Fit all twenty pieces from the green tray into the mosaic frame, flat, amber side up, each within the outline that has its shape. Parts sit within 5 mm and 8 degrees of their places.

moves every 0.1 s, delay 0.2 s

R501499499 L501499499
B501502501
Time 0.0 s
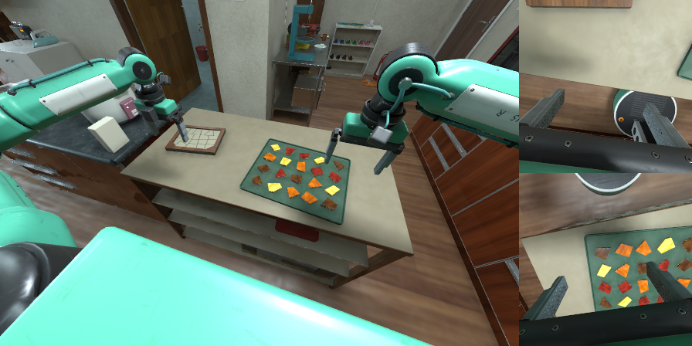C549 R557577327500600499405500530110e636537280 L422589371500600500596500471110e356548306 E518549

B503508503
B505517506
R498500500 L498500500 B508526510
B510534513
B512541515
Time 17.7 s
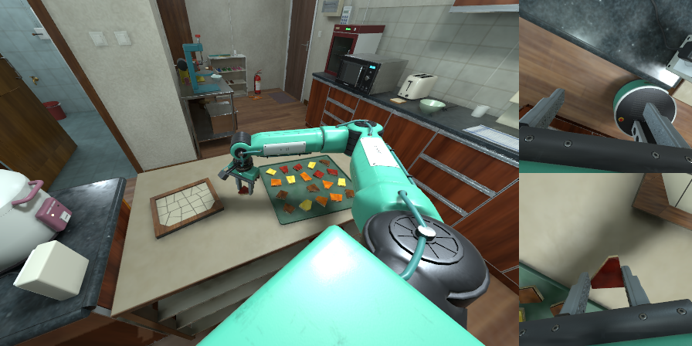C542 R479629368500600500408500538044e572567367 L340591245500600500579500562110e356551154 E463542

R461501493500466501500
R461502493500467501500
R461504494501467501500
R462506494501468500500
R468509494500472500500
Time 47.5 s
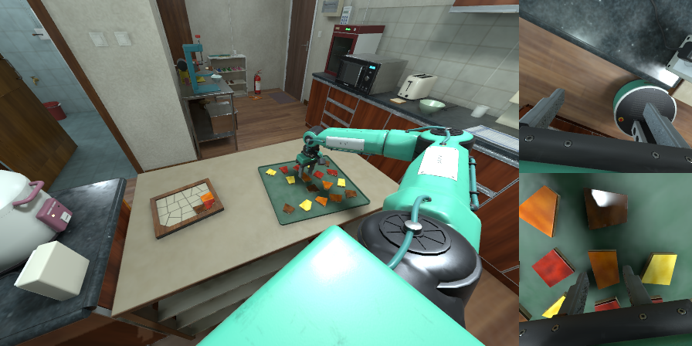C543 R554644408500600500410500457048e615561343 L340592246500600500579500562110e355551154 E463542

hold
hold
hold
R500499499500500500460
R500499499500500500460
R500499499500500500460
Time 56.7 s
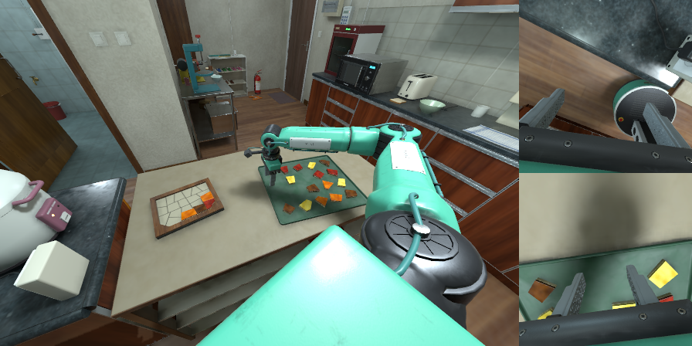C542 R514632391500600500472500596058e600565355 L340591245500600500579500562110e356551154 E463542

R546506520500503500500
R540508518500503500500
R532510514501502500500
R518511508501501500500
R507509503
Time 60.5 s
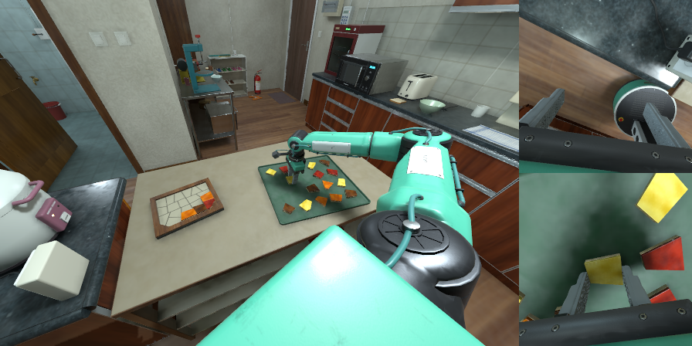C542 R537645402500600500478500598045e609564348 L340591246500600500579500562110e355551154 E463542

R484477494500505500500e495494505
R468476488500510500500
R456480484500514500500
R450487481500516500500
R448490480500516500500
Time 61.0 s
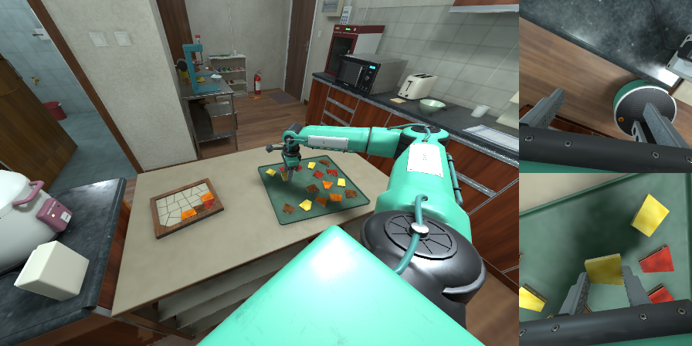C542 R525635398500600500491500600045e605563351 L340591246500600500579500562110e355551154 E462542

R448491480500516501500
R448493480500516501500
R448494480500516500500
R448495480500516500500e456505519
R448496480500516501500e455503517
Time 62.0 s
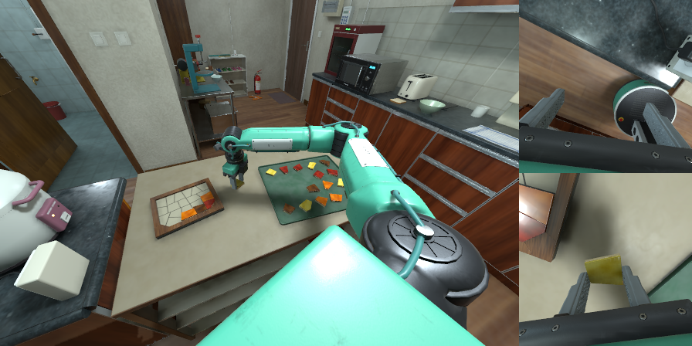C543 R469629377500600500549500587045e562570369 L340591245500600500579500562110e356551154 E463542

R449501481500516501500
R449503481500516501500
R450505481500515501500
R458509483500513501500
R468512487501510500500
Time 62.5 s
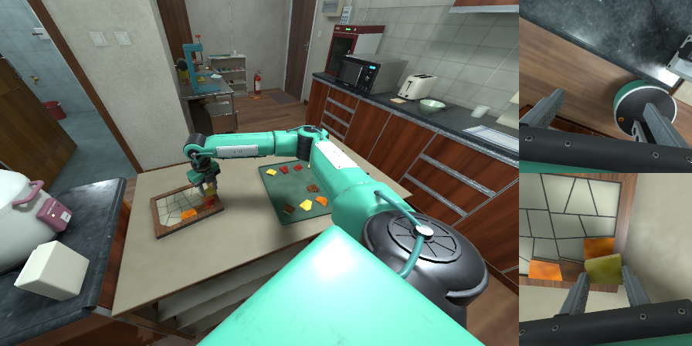C542 R441631366500600499572500569045e535574368 L340592245500600500579500562110e356551154 E462542

R483512493501506500500
R494510498
R501505500500501501500
R502501500e499498500
hold
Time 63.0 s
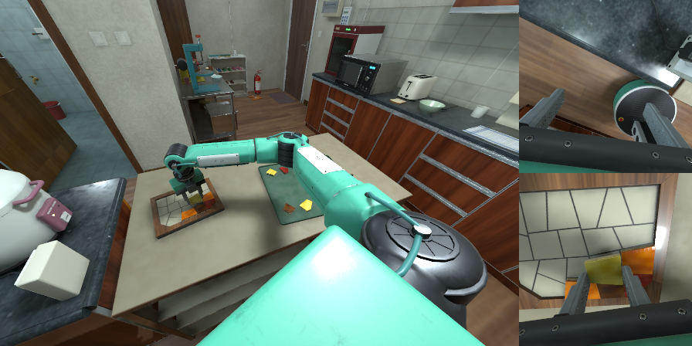C542 R432637363500600500579500561045e525578366 L340592245500600500579500562110e356551154 E463542

hold
hold
hold
R502499500
R503499500
hold
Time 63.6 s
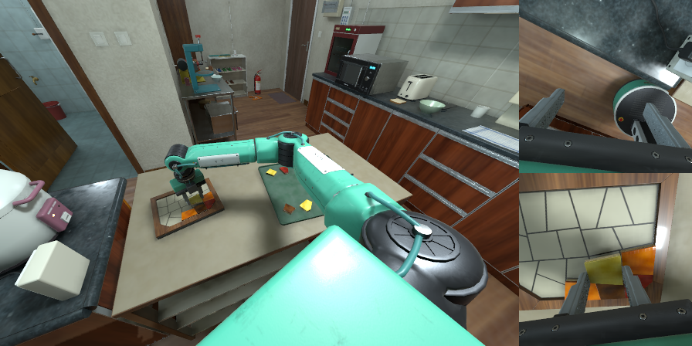C542 R432637363500600500579500561045e526577366 L340592245500600500579500562110e356551154 E463542

hold
hold
R501501499
R501503499
R502505499
R502505500
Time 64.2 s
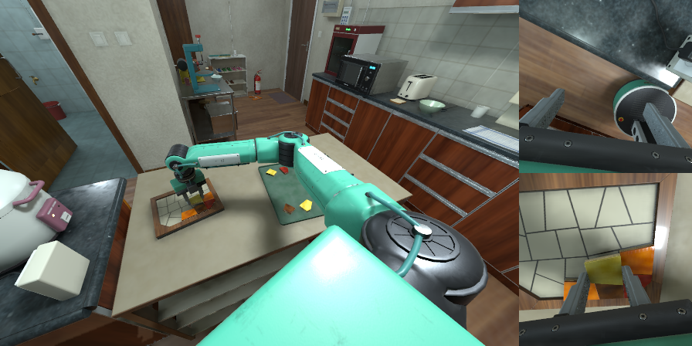C542 R432637363500600500579500561045e526577366 L340592245500600500579500562110e356551154 E463542

R503505500
R503504499
R503503499
R502502499
hold
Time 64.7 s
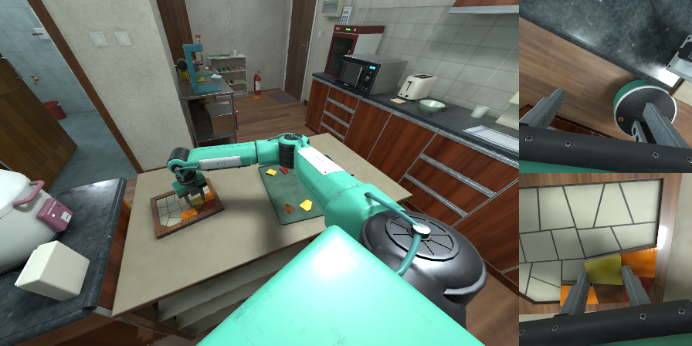C542 R433640363500600500579500561045e526579366 L340592245500600500579500562110e356551154 E463542

hold
hold
R502499500500500500510
R502499500500500500508
hold
hold
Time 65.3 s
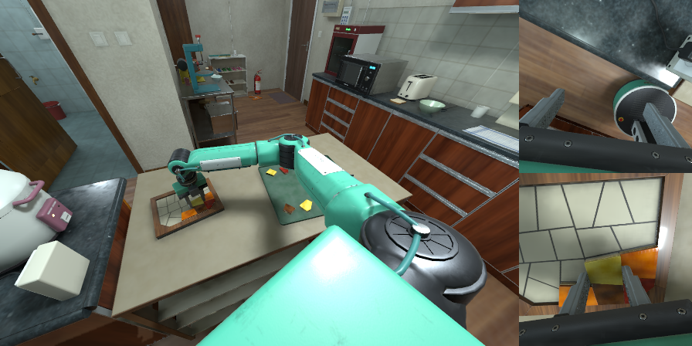C542 R433641363500600500579500561053e527579366 L340592245500600500579500562110e356551154 E463542

hold
hold
R502492499
R506485499
R521483499500498500500
R539485498499496500500
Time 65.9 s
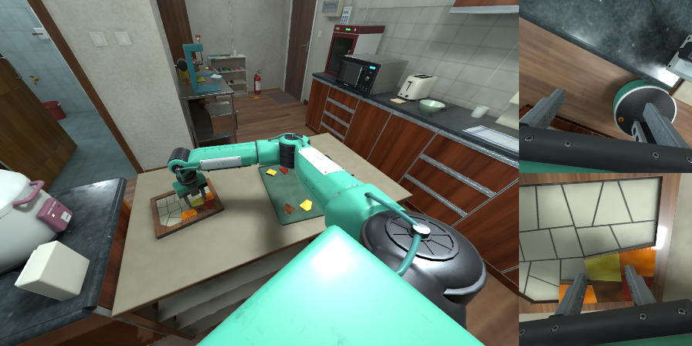C542 R434638362500600501579499561053e528577367 L340592245500600500579500562110e356551154 E463542

R550488498499495500500
R554491498500495500500
R554495497500495500500
R554496497500494500500
R554497497499494500500
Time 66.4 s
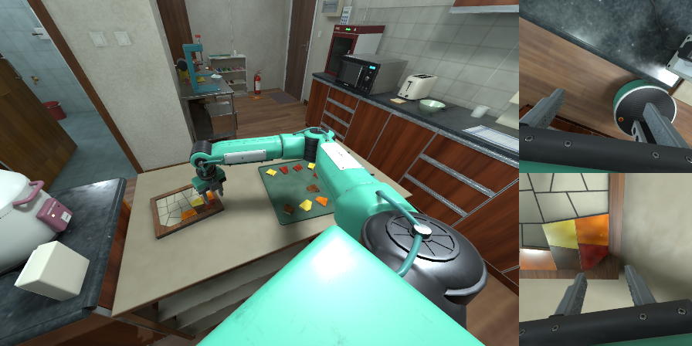C542 R458632362500600500573500568053e551574369 L340592245500600500579500562110e356551154 E462542

R555498497499494499500
R555499497500495499500
R554500497500495500500
R554500497500495500500
R553501496500494499500
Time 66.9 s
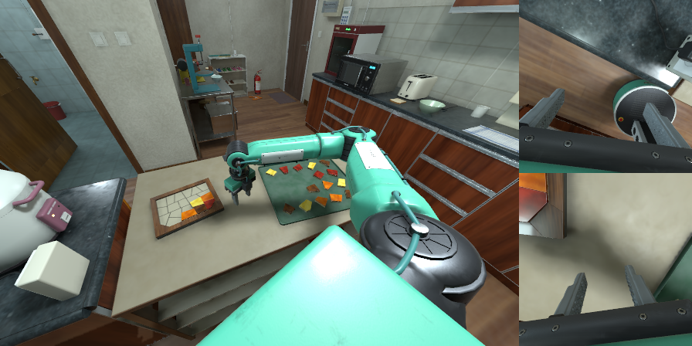C542 R486632361499600500566500575053e580571364 L340592245500600500579500562110e356551154 E463542

R553502497500494499500
R553503497499495500500
R553504497499495500500
R551506497500495499500
R544509497500496499500
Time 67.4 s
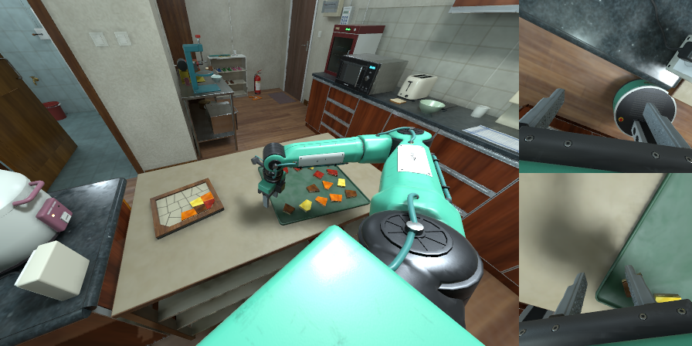C542 R515634359499600500558500582053e607564350 L340592246500600500579500562110e356551154 E463542

R534511497500497500500
R519511498500498500500
R508510499
R502506500
hold
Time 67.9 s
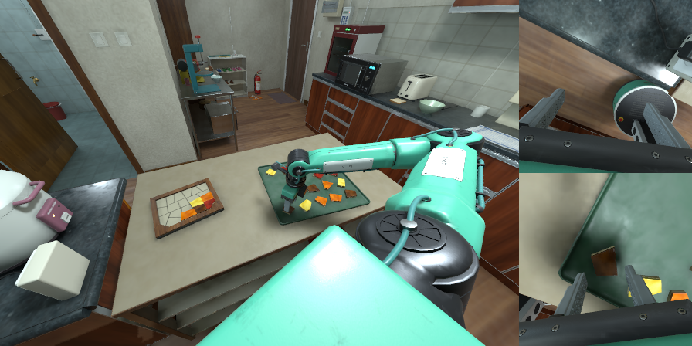C542 R529639359500600500554500584053e618560340 L339592246500600500579500562110e355551155 E462542

R500499499
hold
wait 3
R499500499
hold
hold
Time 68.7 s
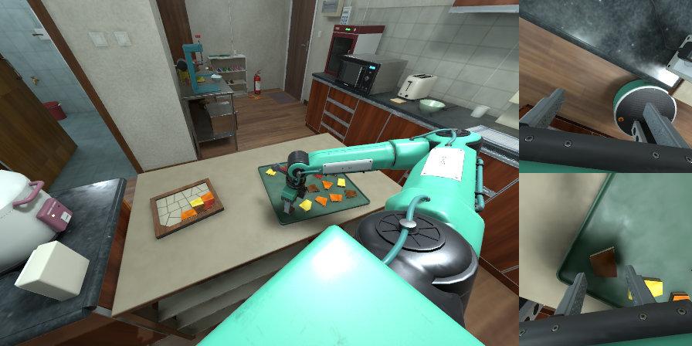C542 R529640359500600500554500584053e617560341 L339592246500600500579500562110e355551154 E463542

hold
R501502500500500500495
R501506500
R501509499
R501510499
R501508499
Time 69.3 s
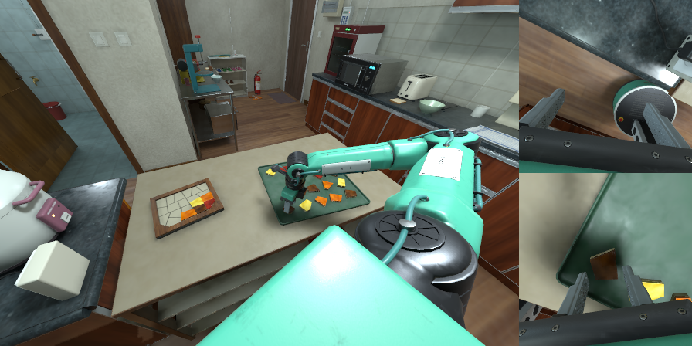C542 R529642359500600500554500584048e617561341 L339592246500600500579500562110e355551154 E463542

R501505499
hold
hold
hold
R500500500500500500460
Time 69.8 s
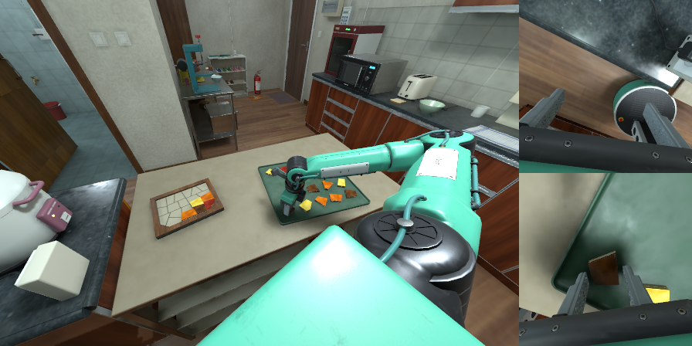C542 R529645359500600500554500584048e616562342 L340592246500600500579500562110e355551154 E463542

R500500500500500500460
R501499499500500500463
R501499499
hold
hold
R501492499
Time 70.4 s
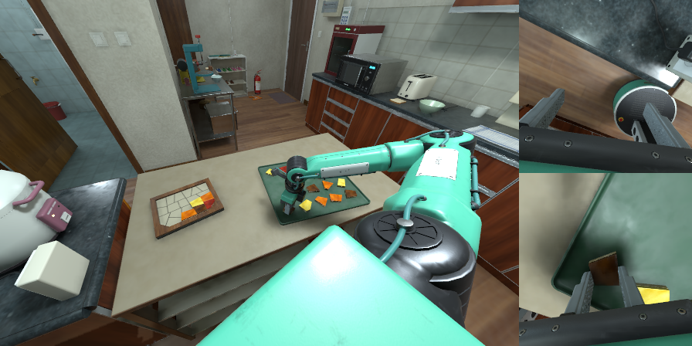C542 R529645359500600500554500584035e616562342 L339592246500600500579500562110e355551154 E463542

R498484499500501500500
R486479499500508500500
R472477500500515500500
R462481500500520500500e471509526
R458487500500523500500e465508529
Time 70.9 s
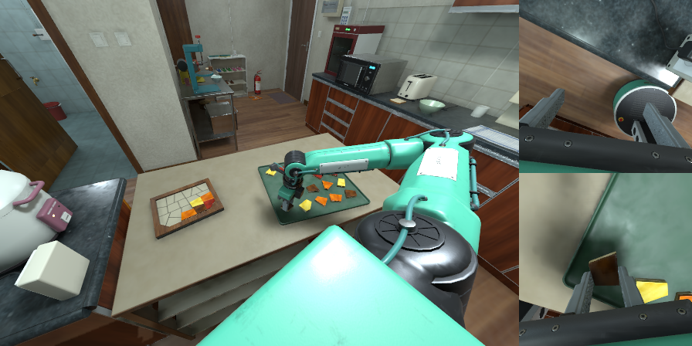C542 R523637359500600500563500578035e613563345 L339592246500600500579500562110e355551155 E462542

R457490499500524500500
R457492499500524501500
R457493499501524501500
R457494499501524501500
R456495499500524500500
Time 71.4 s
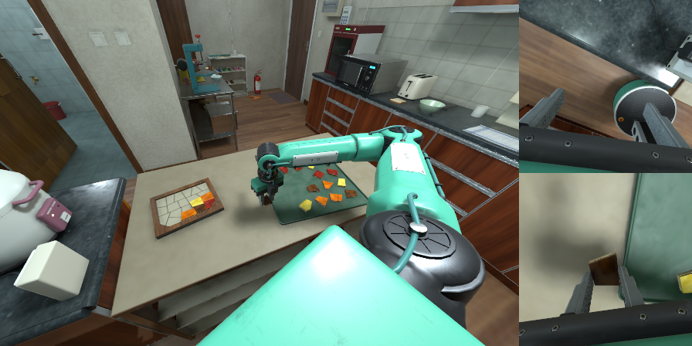C542 R500632358500600500590500544035e593567358 L340591246500600500579500562110e356551154 E463542

R456496499500525500500
R457496499500525501500
R458497499500524501500
R458497499500524500500e454505510
R457498499501524500500e452505508
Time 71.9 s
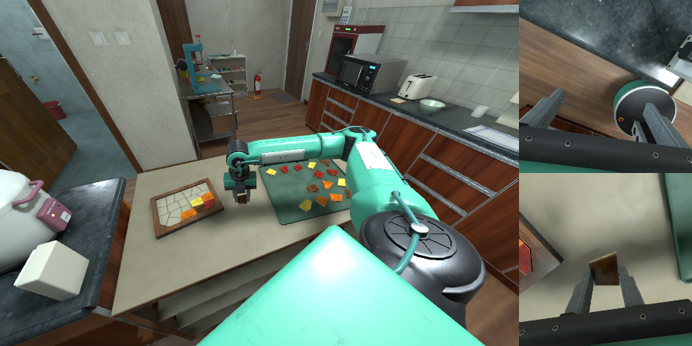C542 R477630358500600500600500500035e570573367 L340591246500600500579500562110e356551154 E463542

R456498499501524501500e455504506
R457499500500524501500
R457499500500524501500
R457500499500524501500
R457501499500524501500
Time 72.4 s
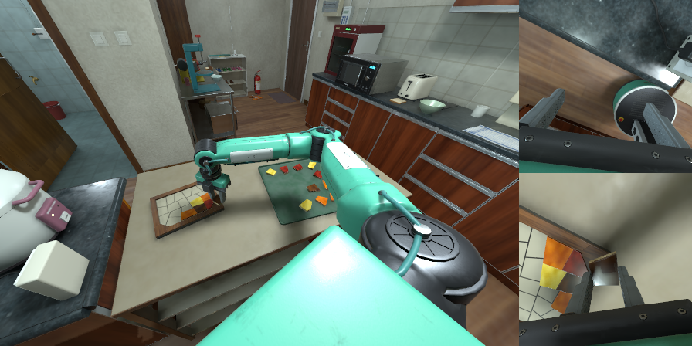C542 R453629358500600500590500456035e546575369 L340591245500600500579500562110e356551154 E463542

R458502499501524500500
R458504500501524500500
R459505500500523501500
R465509499500520501500
R473512499501516501500
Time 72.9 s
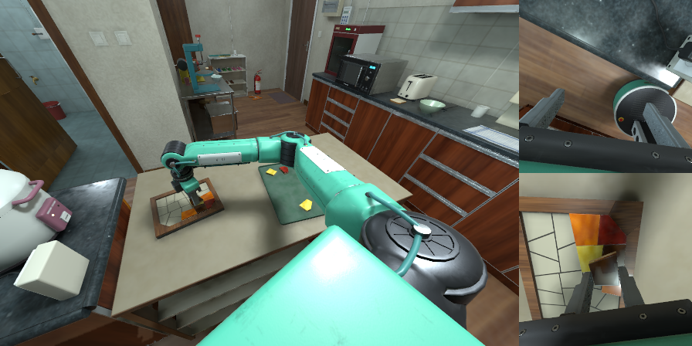C542 R430631357501600500562499422035e523578366 L340591245500600500579500562110e356551154 E463542

R485512500501509501500
R495510500500504501500
R501505500
R502501500500500500500
hold
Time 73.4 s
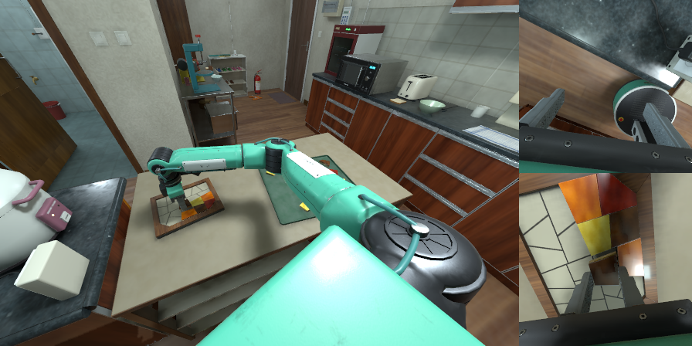C542 R422637357500600500548500413035e515581363 L340591245500600500579500562110e356551154 E463542

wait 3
R502499500
hold
R502499500
hold
hold
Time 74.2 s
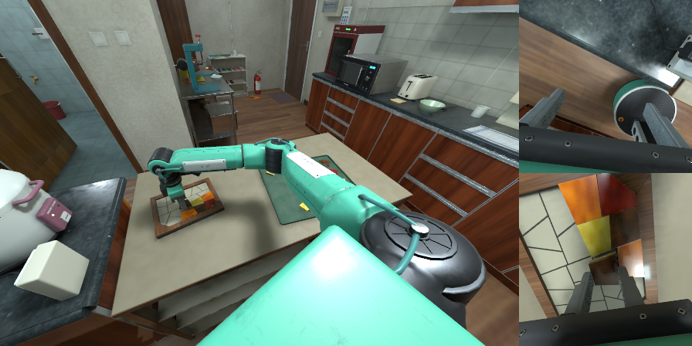C542 R422637357500600500549500413035e515581363 L340591245500600500579500562110e356551154 E463542

R502501499
R502503499
R501504499
R501505499
R502505499
R504504499
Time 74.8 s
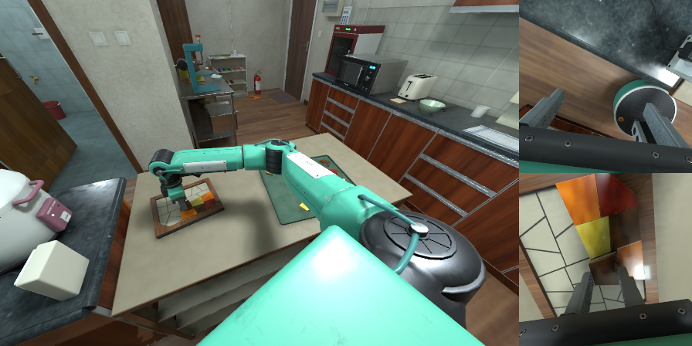C542 R422639357500600500549500413035e515582362 L340591245500600500579500562110e356551154 E462542

R503502499
R502501499
R501501499
hold
hold
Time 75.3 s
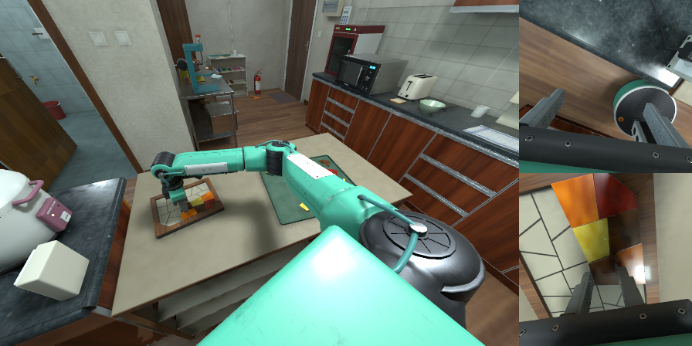C542 R422640357500600500549500413035e516583362 L340591245500600500579500562110e356551154 E463542

hold
R502499500500500500510
R502499500500500500507
hold
hold
R501499500
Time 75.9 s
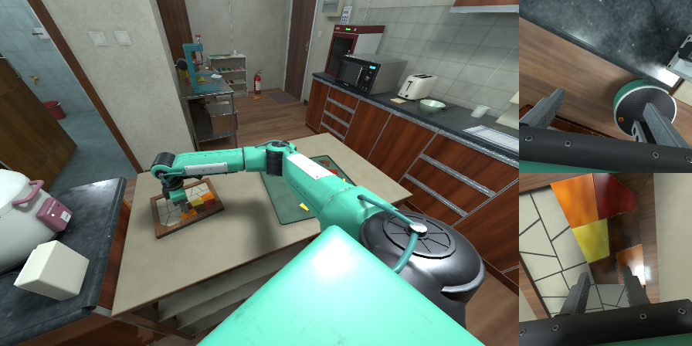C542 R423640357500600500549500413042e516583362 L340591245500600500579500562110e356551154 E463542

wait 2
R503492500
R507485502
R522484510500498500500
R538487518500495500500
R548491523500494500500
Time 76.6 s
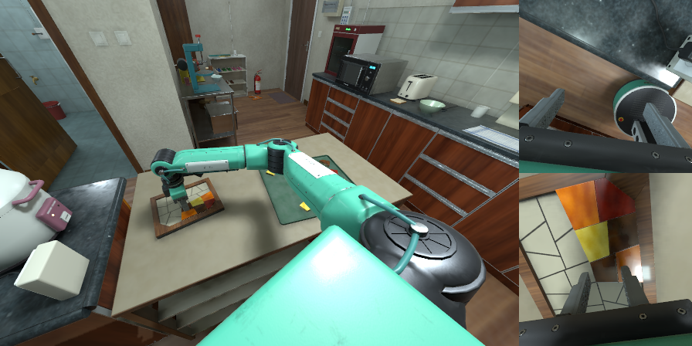C542 R426636358500600500550500413042e520581364 L340591245500600500579500562110e356551154 E462542

R550493524500494500500
R551495524499494500500
R550495523499495500500e547491504
R551496524500495499500
R551497524500494499500
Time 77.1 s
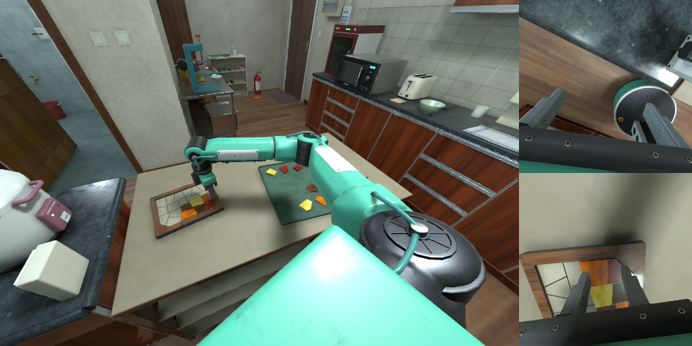C543 R452633371500600500559500419042e546577369 L340591245500600500579500562110e356551154 E463542

R551498524500494500500
R550498524500494500500
R551498524500494500500
R551498524500494499500
R551498524500494499500
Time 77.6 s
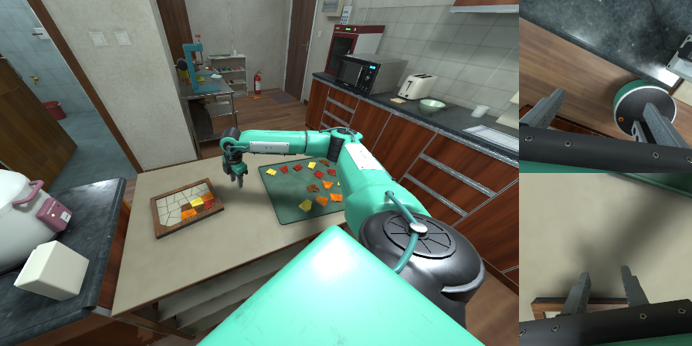C543 R478632385500600500567500426042e570573366 L340591245500600500579500562110e356551154 E462542

R550499524500495500500
R551500524500495500500
R550500523500494500500e531490487
R550499524500494499500e528490487
R550499524500494499500e524491488
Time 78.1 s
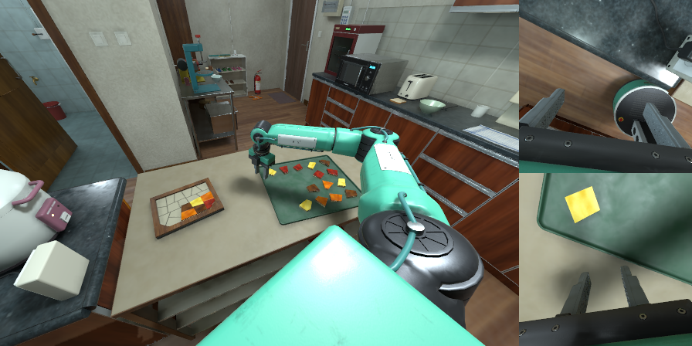C543 R505632398500600500575500434042e590569359 L340591245500600500579500562110e356551154 E463542

R550501524500494500500
R550501524500495500500
R551501524500495500500
R550501523501494500500
R551502523501494499500
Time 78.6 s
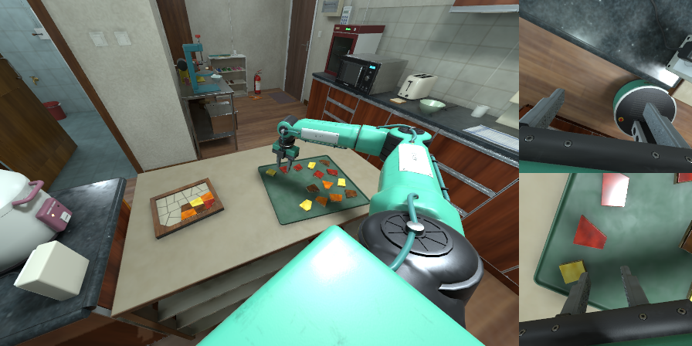C543 R531632411500600499582500442042e603565352 L340591245500600500579500562110e355551154 E462542

R550503523500494499500
R549504524500494500500
R547505523500495500500
R542507519500496500500
R533508515501496500500
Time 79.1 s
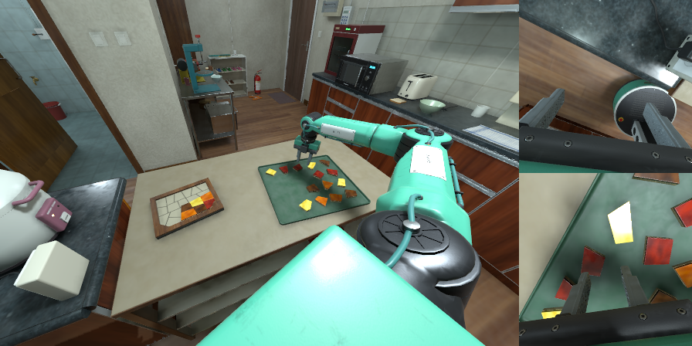C543 R558635425500600499587500451042e609564348 L340591246500600500579500562110e355551154 E463542

R519509508
R508509502
R502505500500500499500
hold
hold
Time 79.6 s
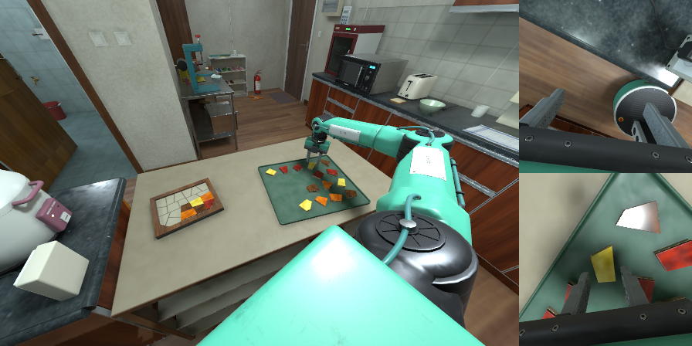C543 R567640429500600500589500455042e609565348 L340591246500600500579500562110e355551154 E463542

hold
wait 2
R499499499
R498499498
hold
hold
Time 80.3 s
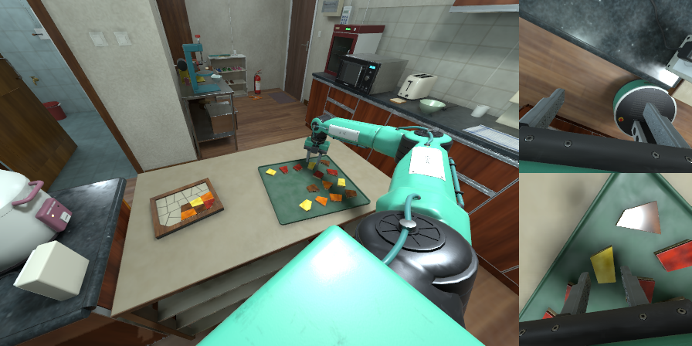C543 R567640429500600500589500455042e609565348 L340591246500600500579500562110e355551154 E463542

hold
R501502499
R500505499
R500508499
R500510499
R500508498
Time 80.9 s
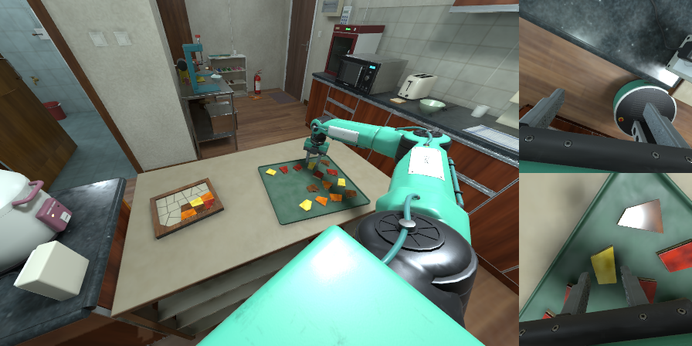C543 R566642429500600500589500454042e608565348 L340591246500600500579500562110e355551154 E462542

R500504499
R501501499
hold
hold
hold
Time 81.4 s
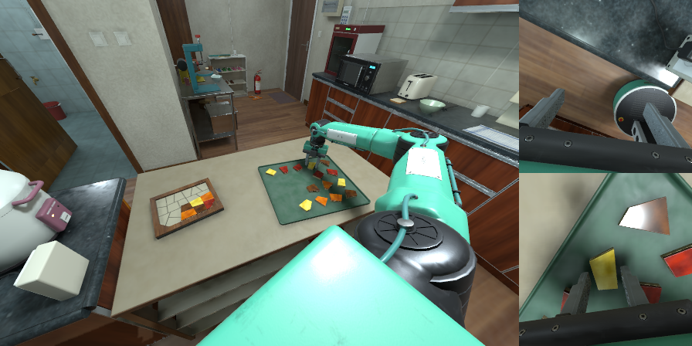C543 R566645429500600500589500455042e608566348 L340591246500600500579500562110e355551154 E463542

R500499499500500500460
R500499499500500500460
R500499499500500500460
R501499499500500500490
R501498499500500500490
R500498499500500500490
R500499499
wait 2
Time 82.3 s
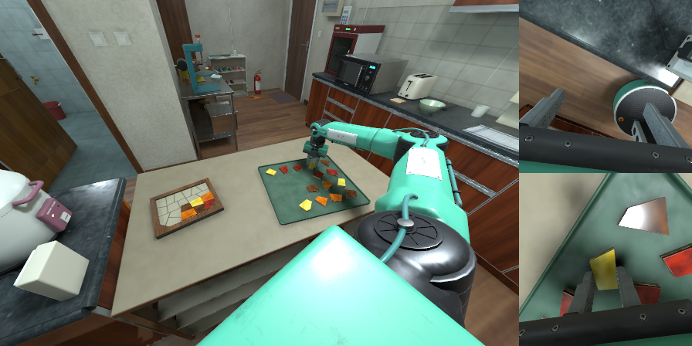C543 R567645429500600499589500455031e608566348 L340591246500600500579500562110e355551154 E463542

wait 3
R500491499
R498483499501498500500
R485478494501491500500
R469478488500483500500
R459482484499477500500e493496506
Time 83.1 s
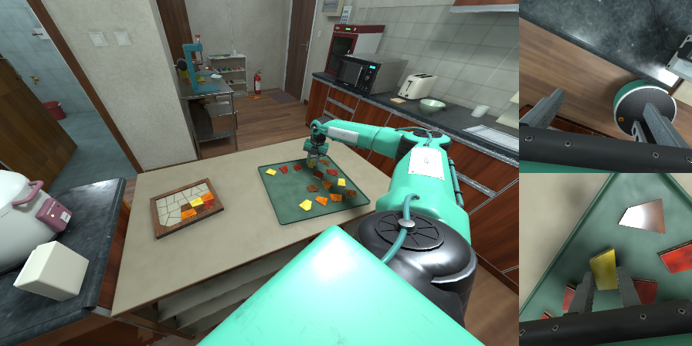C543 R564639428500600500591500460031e609565348 L340591246500600500579500562110e355551154 E463542

R456487483499474500500
R455490483500473500500
R455493482500474500500
R455493482500474501500
R456494482499474501500
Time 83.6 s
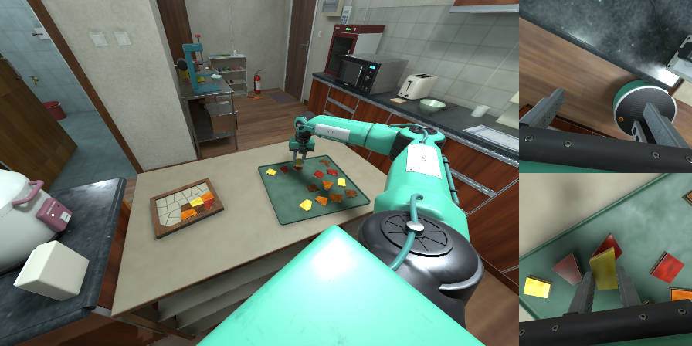C543 R541633419501600500600499505031e604564351 L340591246500600500579500562110e355551154 E463542

R455495482499474500500
R455495483500473500500
R455495483500473500500
R456496482500474501500
R455497482500474501500
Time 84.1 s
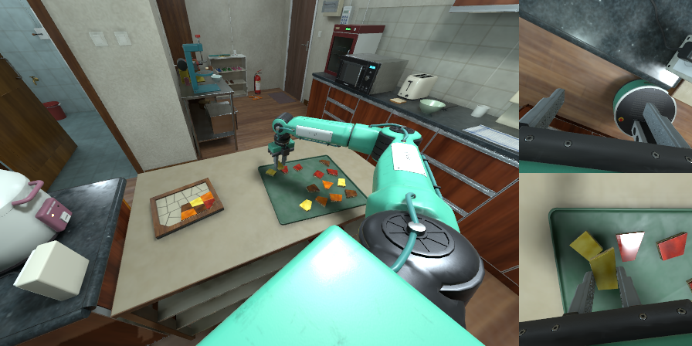C543 R517630410500600500585500553031e594567358 L340591246500600500579500562110e356551154 E463542

R456497482500474500500e470502514
R456498483500474500500
R456498483500474500500
R455498483500474500500
R455498483500474501500
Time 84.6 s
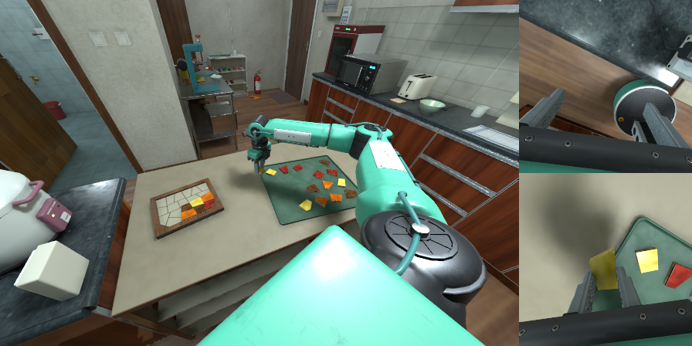C543 R493630401500600500550500586031e579569364 L340592245500600500579500562110e356551154 E463542

R456499482500474501500
R456500482500474500500
R456500483500473500500
R456501483500473500500
R456501483500474500500
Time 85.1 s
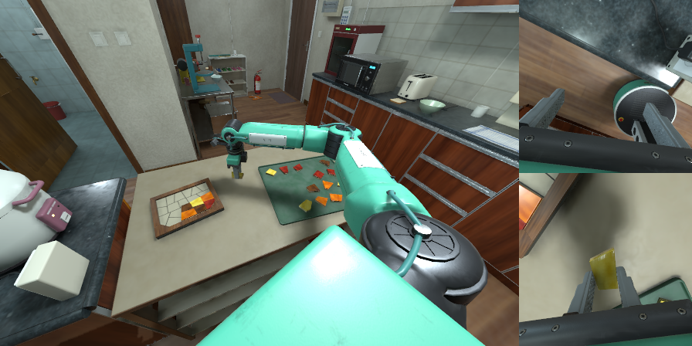C543 R469629392500600500503500600031e559572369 L340592245500600500579500562110e356551154 E462542

R456502483500474500500
R456503483500474501500
R458505483500475501500
R464508485500478501500
R471511488500482500500
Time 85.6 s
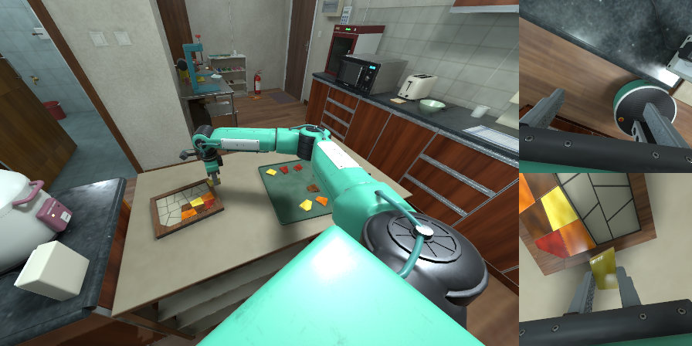C543 R445631382500600500456500590031e538573369 L340592245500600500579500562110e356551154 E463542

R484511493500490500500
R494510497500496501500
R500506499500499501500
hold
hold
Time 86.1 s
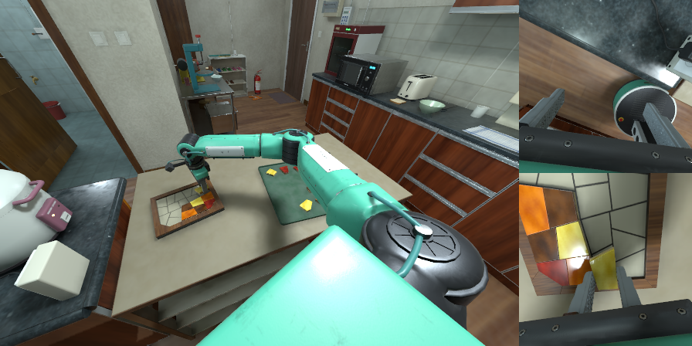C543 R436637379500600500441500580031e529576367 L340592245500600500579500562110e356551154 E463542

hold
hold
hold
R503499501
hold
hold
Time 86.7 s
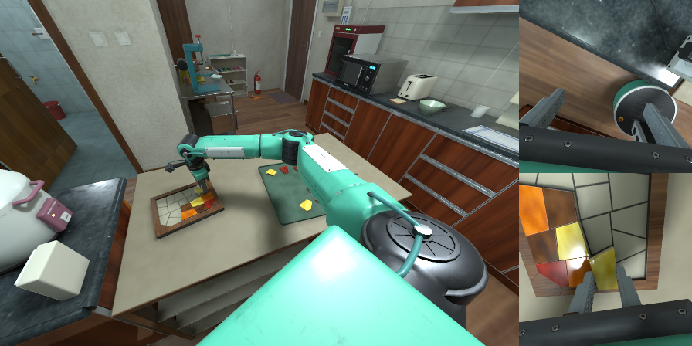C543 R436637379500600500441500581031e529576367 L340592245500600500579500562110e356551154 E463542

hold
R501501500
R502502500
R502504499
R502505499
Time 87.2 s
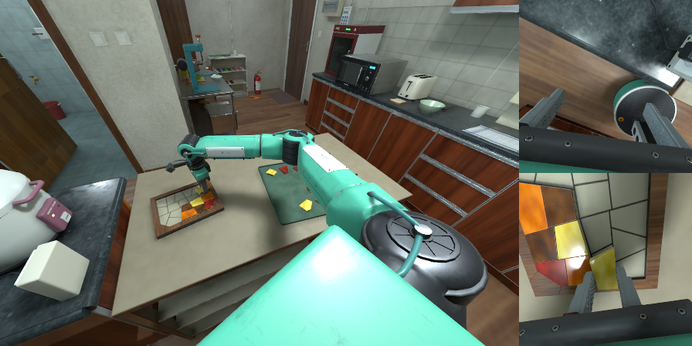C542 R437638379500600500441500581031e530576367 L340592245500600500579500562110e356551154 E463542

R502505499
R502505499
R502503499
R502501499
R502500500
